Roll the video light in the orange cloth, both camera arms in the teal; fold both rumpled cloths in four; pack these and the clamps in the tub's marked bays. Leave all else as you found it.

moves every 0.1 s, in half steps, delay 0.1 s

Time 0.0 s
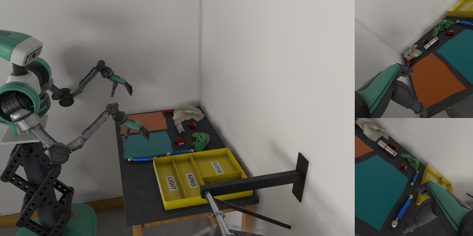C528 R437738634499600499598501518096t515488623i521606624m504606625r487607622l472604602e351726585 L405719738501600500402501482096t515512623i521394624m504394625r487393622l472396602e315722741

hold
B502499500
B508496500
B516492500
B523488500
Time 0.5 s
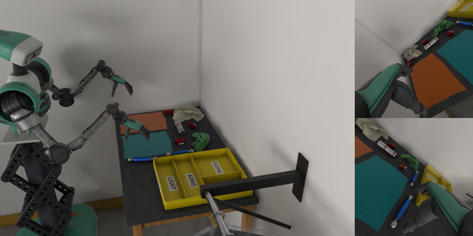C528 R439737633500600499598500518096t515488623i521606624m504606625r487607622l472604602e352726585 L406718738501600500402501482096t515512623i521394624m504394625r487393622l472396602e316722740

B530485500
B535483500
B539481500
B540480500
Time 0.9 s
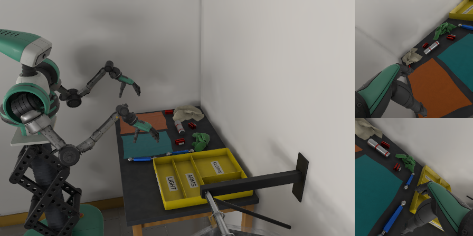C528 R453738629499600499598501518096t515488623i521606624m504606625r487607622l472604602e364726582 L421719734501600500402501482096t515512623i521394624m504394625r487393622l472396602e328722737

B541480500
B539481499
B536482499
B531484500
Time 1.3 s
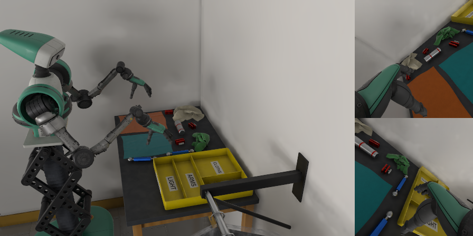C528 R471738624499600499598501518096t515488623i521606624m504606625r487607622l472604602e382726577 L438719729500600500402500482096t515512623i521394624m504394625r487393622l472396602e346722732

L496498501 B525488500
B518492500
B510495500
hold
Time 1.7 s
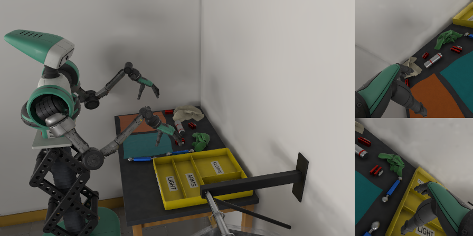C528 R480739621499600500598501518096t515488623i521606624m504606625r487607622l472604602e393726574 L448719726500600500402500482096t515512623i521394624m504394625r487393622l472396602e358722729

hold
hold
hold
hold
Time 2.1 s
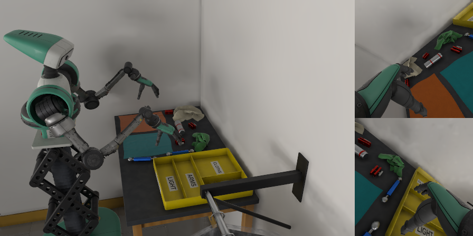C528 R480738621499600499598501518096t515488623i521606624m504606625r487607622l472604602e394726573 L448718726501600500402501482096t515512623i521394624m504394625r487393622l472396602e358722728

hold
hold
hold
hold
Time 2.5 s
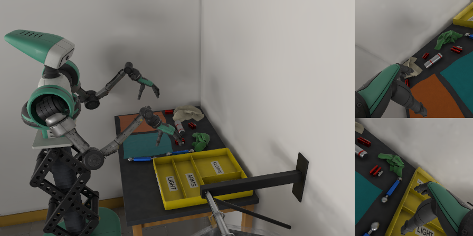C528 R481738621499600499598501518096t515488623i521606624m504606625r487607622l472604602e394726573 L449719726500600500402500482096t515512623i521394624m504394625r487393622l472396602e358722728

R502500503499492498500t500505501i500495501m500494500r500495500l500496502 L511500494t500495501i500505501m500506500r500506500l500504502
R505500506499482498500t500511501i500489501m500489500r500489500l500492504 L523500488t500489501i500511501m500511500r500511500l500508504
R509500508499474498500t500511501i500488501m500488500r500488500 L535502484500500497500t500489501i500512501m500512500r500512500l500507504
R510500510498470497500t500512500i500488500m500488500r500488500l500495502 L542504479t500491500i500508500m500506500r500506500
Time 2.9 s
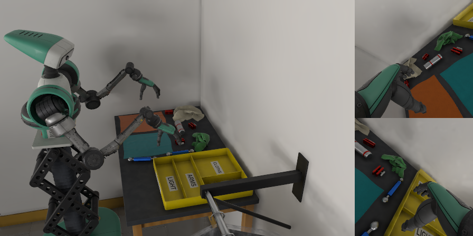C528 R481738622500600499597500526086t515496624i521597626m504598625r488598622l472599605e394726573 L451719724501600500402501482086t515504624i521403626m504402625r487402622l472401605e360722728

R510500513498466497500t500512500i500489500m500488500r500488500l501494503 L543506478502498496500t500488501i500505501m500503500r500506500l501505502
R508500514498464497500t500512500i500489500m500488500r500488500l501490503 L542508479502498496500t500498500i500501500m500502500r500502500l500499500
R510500513498466497500t500505500i500498500m500499500r500494500l500490502 L540512480t500494500i500502500r500504500l500502501
R510500513498466497500t501519498i500491499m500496499r500495500l500491501 L541514482500500497500t501480499i500510500m500506500l500503501
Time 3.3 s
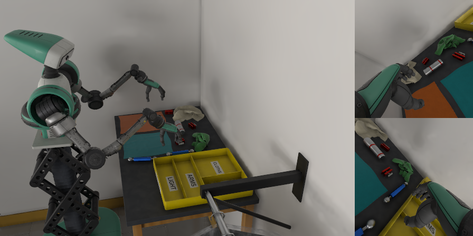C528 R483738625502600497588499548058t515510624i521583626m504583625r488583622l473589609e397724571 L460720720503600501402503481072t515495625i521409626m504407625r488408622l472404607e366721725

R509500516498466497500t500503500i500497500m500496500l500497500 L540514483499500496500t500501500i500501500m500503500l500502501
R508500514498466497500t500509499i500494499l500498500 L540516483501500494500l500502501
R508500514498466497500t499494500i500501500 L536516485i500496499
R510502513499466498500t500496500l500499500 L535518484500498497500
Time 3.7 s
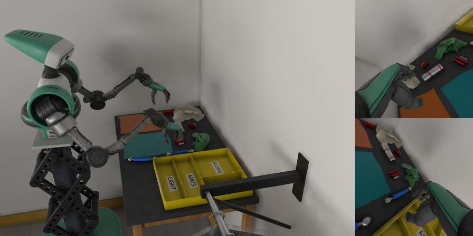C528 R486739627505600496573499568044t515520624i521577625m504580625r488580622l472583609e400722570 L469723716505600501402505481067t515493625i521411626m504411625r488410622l472407608e370720722

R510502513499466498500 L535520484500498497500
R508502514498466497500 L536522485502498496500
R509502516498466497500 L535524486
R509500516498466497500 L532524489499500496500
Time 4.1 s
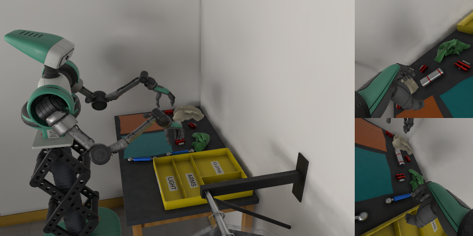C528 R488739630508600496555499584049t515515624i521579625m504580625r488580622l472582609e404718570 L476728713507600502402507480069t515495625i521411625m504411625r488410622l472408608e374719719

R509502516498466497500 L532524489499500496500
R508502514498466497500 L530524490
R508502514498466497500 L530526490502498496500
R508506514498466497500 L530528490
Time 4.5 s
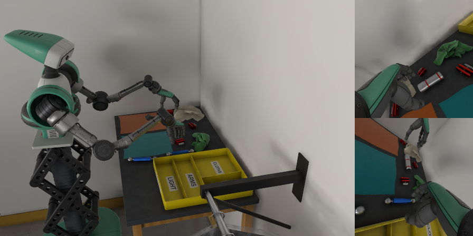C528 R490739633511599497533500594049t515515624i521579625m504580625r488580622l472582609e408714572 L482733711509600502402509480069t515495625i521411625m504411625r488410622l472408608e376719716

R508514517499466496500 L528532491502500496500
R508522517499466496500 L528536494
R508532514499466496500 L527544492499500496500
R508538514500466497500 L525548494499500496500
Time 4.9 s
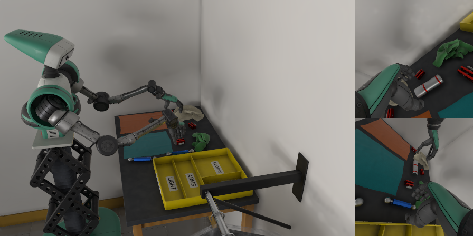C528 R491743637514599499509500600049t515515624i521579625m504580625r488580622l472582609e412710576 L489740709511599503403511480069t515495625i521411625m504411625r488410622l472408608e379718713

R506540515500468497500 L521550494
R506538515499472496500 L519544496500500497500
R506532511499478496500 L515536496
R505524506500482497500 L512526499e502496503
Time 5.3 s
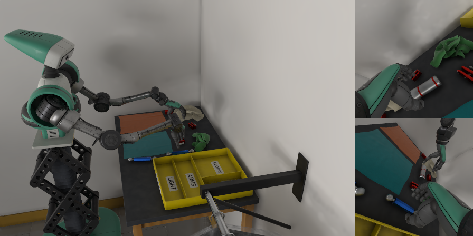C528 R493751640516599502487500599049t515515624i521579625m504580625r488580622l472582609e415706581 L493749708513599502403513480069t515495625i521411625m504411625r488410622l472408608e380718710

R502514503 L504514499502500499500e500496507
hold
R498500501 L499500498
hold
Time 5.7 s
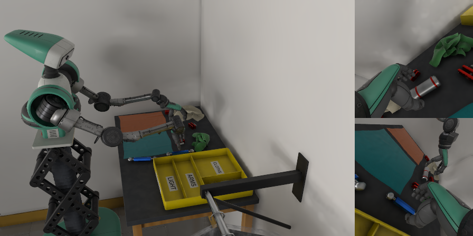C528 R494753641517598503481500598049t515515624i521579625m504580625r488580622l472582609e417704584 L494752708513599503403514480069t515495625i521411625m504411625r488410622l472408608e380718711

hold
hold
R500510500 L501508502
R502520499 L503520500
R503532500 L504530502
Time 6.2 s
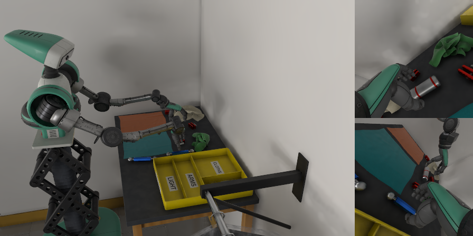C528 R493755641517598503482500598049t515515624i521579625m504580625r488580622l472582609e417704584 L494753708513599503403514480069t515495625i521411625m504411625r488410622l472408608e380718711

R503538500 L506536501e501498504
R503542500 L504538502500498497500e501494512
R504540499 L504538502e500496507
R504530502 L503530500
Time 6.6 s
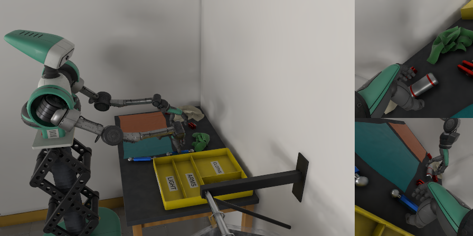C528 R494763641517599503482500598049t515515624i521579625m504580625r488580622l472582609e417704587 L495761708514599503403514480069t515495625i521411625m504411625r488410622l472408608e381717711

R502522499499500498500 L503524500
R500510500
hold
R500500500
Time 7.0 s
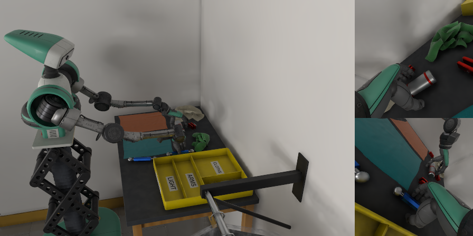C528 R494767641517598503481500598049t515515624i521579625m504580625r488580622l472582609e418702589 L496765708514599503403515479069t515495625i521411625m504411625r488410622l472408608e381717711

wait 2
Rt500505500i500495500m500495500r500495500l500495500 Lt500497500i500506500m500505500r500505500l500505501
hold
Ri500495500m500495500r500495500l500495500 Lt500497500i500506500m500505500r500505500l500505500
Rt500504500i500496500m500495500r500495500l500495500 Lt500497500i500505500m500505500r500505500l500504500
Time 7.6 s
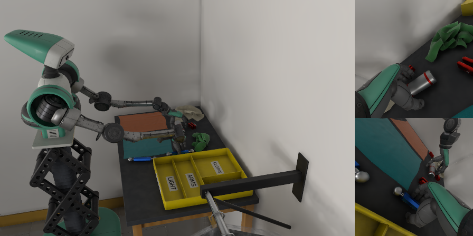C528 R494767641517598503481500598042t515518624i521576625m504576625r488576622l472578609e418702589 L496765708514599503403515479063t515493625i521416625m504414625r488414622l472413609e381717711

Ri500496500m500495500r500495500l500495500 Lt500497500i500505500m500505500r500505500l500504500
Rt500503500i500496500m500495500r500495500l500495500 Lt500497500i500505500m500505500r500505500l500505500
Rt500503500i500496500m500495500r500495500l500495500 Lt500496500i500505500m500505500r500505500l500505500
Rt500503500i500496500m500495500r500495500l500495500 Li500505500m500505500r500505500l500504500
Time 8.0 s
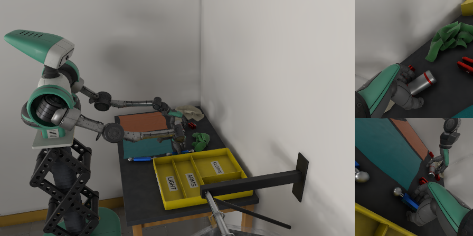C528 R494767641517598503481500598033t515522624i521571625m504570625r488570622l472572609e418702589 L496765708514599503403515479054t515490625i521422625m504420625r488420622l472418609e381717711

Rt500504500i500496500m500494500r500495500l500495500 Lt500496500i500504500m500505500r500505500l500505500
Ri500496500m500494500r500495500l500495500 Lt500495500i500499500m500505500r500505500l500505500
Rt499504500i500496500m500494499r500495500l500495500 Lt500495500m500505500r500505500l500505500
Rt499499500i500496500m500500499r500495500l500495500 Lt500495500m500502500r500505500l500505500
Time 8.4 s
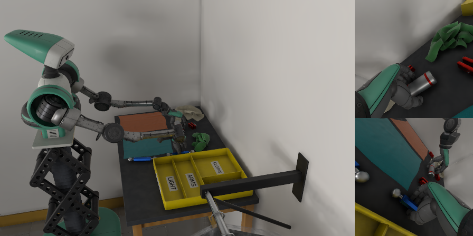C528 R494767641517598503481500598025t516525624i521566625m504564626r488564622l472566609e418702589 L496765708514599503403515479044t515485625i521425625m504426625r488426622l472425609e381717711

Ri500495500r500494500l500495500 Lt500499500i500500501r500501500
Rt500505499i500499499m500498499r500499500 Lt500491498i500505499m500502499r500501500
Rt501515497i500496498m500495499r500498499 Lt500483497i500509499m500505499r500503499
Rt502523494i500493497m500494498r500497499 Lt501478495i500511498m500506498
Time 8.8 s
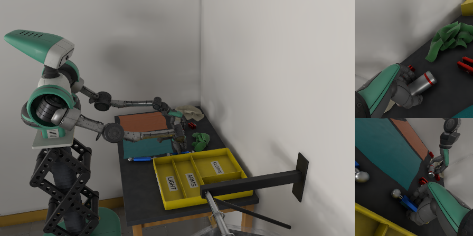C528 R494767641517598503481500598024t515523624i521562625m504563625r487560622l472560609e418702589 L496765708514599503403515479042t516483625i521425626m504428625r487428622l472430609e381717711

Rt502523493i499490497m500494498 Lm500507498r500504499
Ri499489497m500493498r501496499 Lt500478495i500510498m500509498l501502500
Rt500521494
hold
